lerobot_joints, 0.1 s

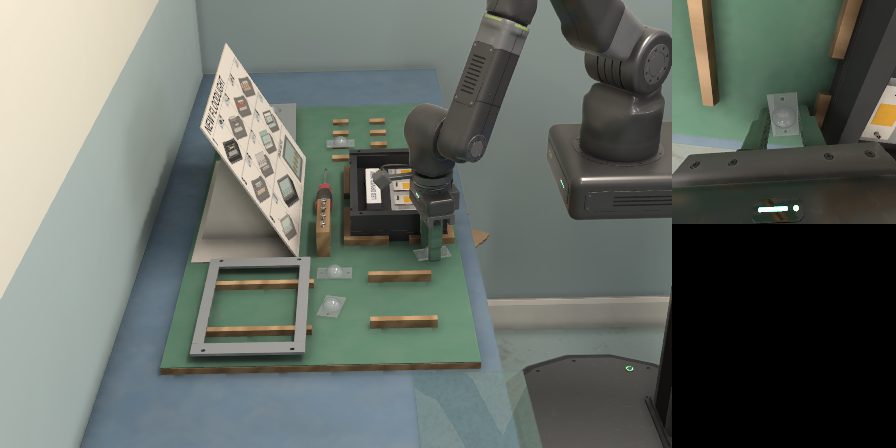R joints -40 51 101 0 27 27, 428 224 25, 0 0 -100, 23 -97 0, 33. Torso joints 526. Base. Camera 556 1758 932, 2 -87 -49, -100 -1 -3
{"j1.pos": -40.0, "j2.pos": 51.5, "j3.pos": 101.4, "j4.pos": 0.0, "j5.pos": 27.0, "j6.pos": 26.8, "grip.pos": 30, "t1.pos": 525.5, "forward.pos": 0.0, "left.pos": 0.0, "turn_left.pos": 0.0}

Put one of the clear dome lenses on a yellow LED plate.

{"j1.pos": -40.0, "j2.pos": 50.9, "j3.pos": 101.5, "j4.pos": 0.0, "j5.pos": 27.6, "j6.pos": 26.8, "grip.pos": 26, "t1.pos": 525.6, "forward.pos": 0.0, "left.pos": 0.2, "turn_left.pos": 0.0}
